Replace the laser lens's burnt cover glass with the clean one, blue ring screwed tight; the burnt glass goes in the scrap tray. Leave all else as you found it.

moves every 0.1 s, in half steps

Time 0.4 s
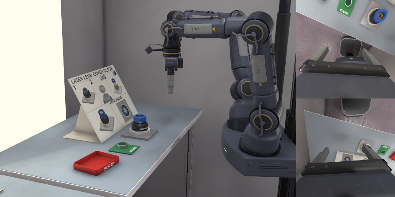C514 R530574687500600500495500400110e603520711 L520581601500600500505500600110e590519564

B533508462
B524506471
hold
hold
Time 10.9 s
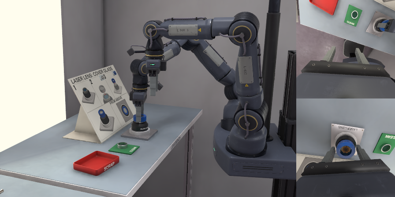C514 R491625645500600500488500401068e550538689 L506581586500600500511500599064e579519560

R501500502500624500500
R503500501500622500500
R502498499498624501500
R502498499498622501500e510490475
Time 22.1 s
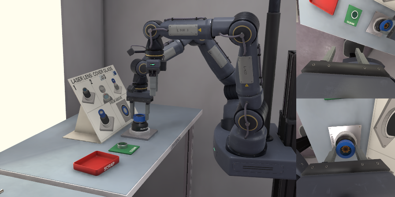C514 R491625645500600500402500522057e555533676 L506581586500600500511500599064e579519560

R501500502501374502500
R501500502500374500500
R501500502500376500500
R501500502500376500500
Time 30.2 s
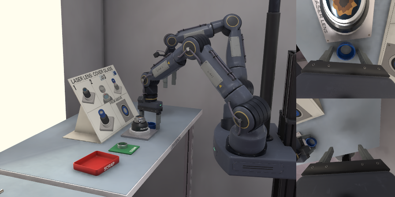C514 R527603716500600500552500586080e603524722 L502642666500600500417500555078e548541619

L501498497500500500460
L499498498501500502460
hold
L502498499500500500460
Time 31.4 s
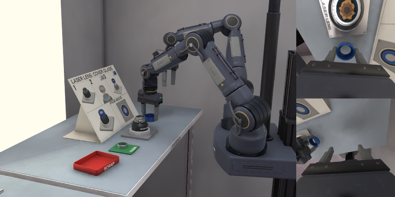C514 R525600709498599488552511584080e603525723 L502630667502599512414495550056e550535613

R476462403460504506500e488512519 L503420497556474484500
R471460389453502506500 L505420496568470477500
R469458384447504506500 L505420490575466471500
R471458383447504506500 L507420485577468466500
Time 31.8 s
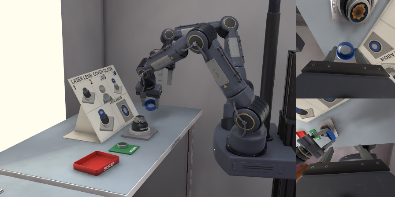C514 R520593690494592461553536577080e600527727 L503616666509585551405492530056e549529588

R473460389447504506500 L508422476579472461500
R476466398447504506500 L508426469578476457500
R478472404447504506500 L508428459577480453500
R480474409447502506500 L512430451578486451500
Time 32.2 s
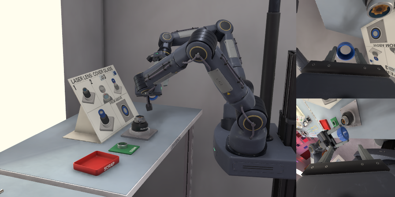C514 R513585666488567427553567553080e595532733 L505599659515536592402514511056e546534564

R483478417449502506500 L514434440580492450500
R484482425453502504500 L514438433578496451500
R487490435461502503500 L512448434569500456500
R490496442469502503500 L512460440559504462500
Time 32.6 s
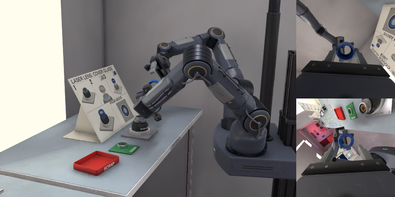C514 R510582651486542410551581529080e586542741 L507587646516481597410538522056e541546548

R493502451482502502500 L510474456541506472500
R496506459 L507484472526506484500
R497510461498500501500 L505492485514502493500
R497512461
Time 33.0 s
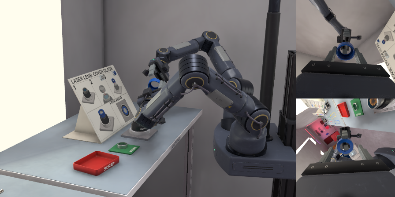C514 R508583643485536408551583525080e579547742 L508585640515464592415543531056e538553544

R497512467
R498510475
R499506485
hold
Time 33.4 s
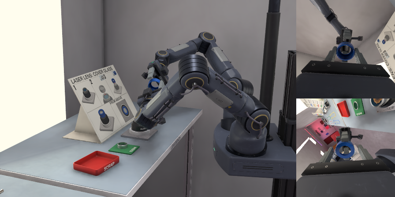C514 R507586638485536408551583524080e575548741 L508585640515464592415543531056e537553543

hold
R504498499
hold
R502498499
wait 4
L503498501
R503500501
hold
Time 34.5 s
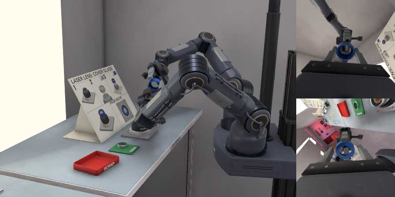C514 R507586638485536408551583524080e575548741 L508585641515464592415543531056e537553544

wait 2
R502498499500500500460
R502496499500500500460
R502496499500500500460
R502498499500500500460
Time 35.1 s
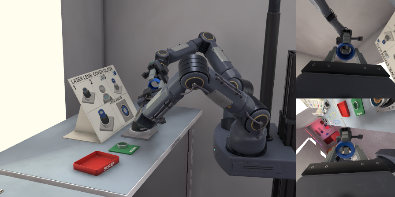C514 R507586638485536408551583524059e575548741 L508585641515464592415543531056e537553544

R502498499500500500460
R504500499500500500490
R504500499500500500490
R504500499500500500490
L503498501500500500500
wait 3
L503498501500500500512
hold
R502498499
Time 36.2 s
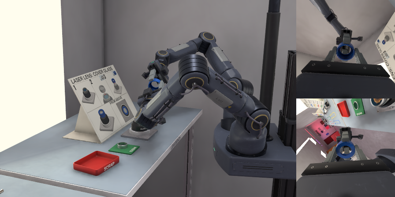C514 R507586637485536408551583524056e575548741 L508585641515464592415543531058e537553544

hold
L502498499
hold
R503498501 L501500496
R503498503 L500502489
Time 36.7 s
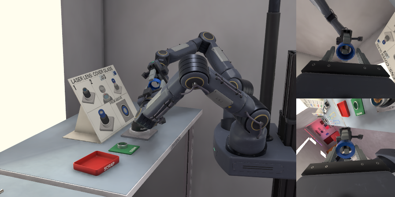C514 R507585637485536408551583524056e575548741 L508585641515464592415543531068e538553544

R504494511 L498508482499500503500
R506490523 L494512472496498506500
R507490538503500501500 L488516472486496514500
R511492549510498503500 L483520476473494527500
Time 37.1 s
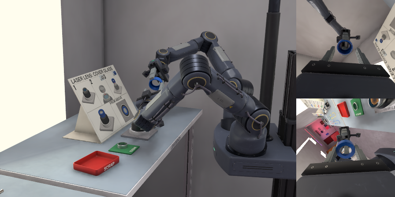C514 R508584641485536408551583524056e579547742 L507587636515466593414541529068e539552542

R515496560518496504500 L477522489461494546500
R517504566532494506500 L474524505448496561500
R516514569543492506500 L472526516438500571500
R518522572551490507500 L473528525433508575500
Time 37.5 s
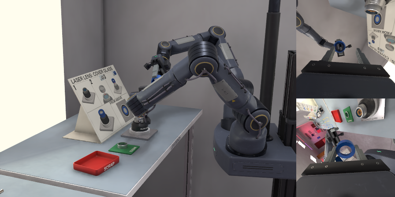C514 R511585655486555417546577543056e588539739 L501593636518510598402509517068e546541547

R520530574555488506500 L472530529430518576500
R521538575557486505500 L475532530431526574500
R521544577559484504500 L477536530430534570500
R523552577558482502500 L480542526428544564500
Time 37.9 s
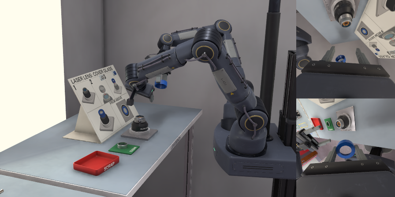C514 R515593671491583444538554575056e593531731 L495600642514563576413471540068e549532561

R525556574556482501500 L485544518429550555500
R525562574555482499500 L489550510428556547500
R525558570552482498500 L493552505429556538500
R522554560550484497500 L496554499432554529500
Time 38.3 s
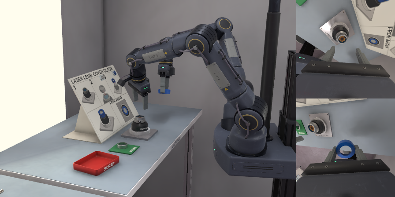C514 R520606687497598479527521594056e592529728 L492610645506595530449477583068e547531580

R516540543537488497500 L498546494447542519500
R510528528525492498500 L502540493463530509500
R507516514514494497500 L504536492478518504500
L502536495490508502500
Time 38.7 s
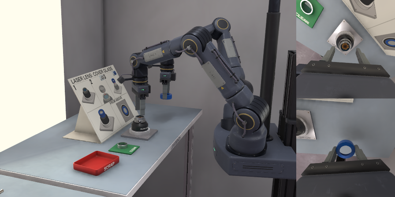C514 R522612694500600499520501598056e589529727 L491618645501600501471499596068e544533593

R504498499502500499500 L503530497
L504522499
L504514499
L502506499
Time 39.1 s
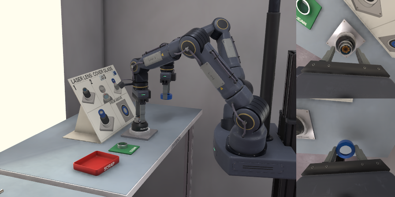C514 R522612694500600500520500598056e589529727 L491624645500600500472500596068e543535594

L501502497
hold
hold
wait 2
L502498499500500500469
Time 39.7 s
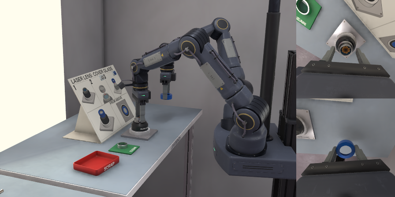C514 R522612694500600500520500598056e589529727 L491624644500600500472500596068e543535594

hold
L500498500
hold
hold
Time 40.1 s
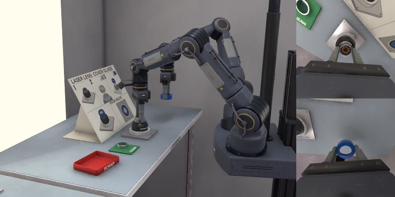C514 R522612694500600500520500598056e589529727 L491624645500600500472500596041e543535594

hold
hold
L502498499500500500495
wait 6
L501482496
L498466488
L485458459
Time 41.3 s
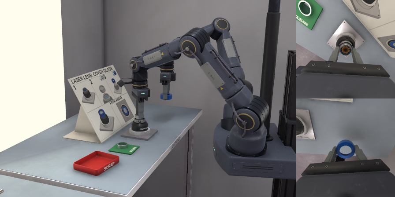C514 R522612694500600500520500598056e589529727 L491622644500600500472500596040e544534593

L473462425
L460472395e500496441
L455486387e495502440
L453496381
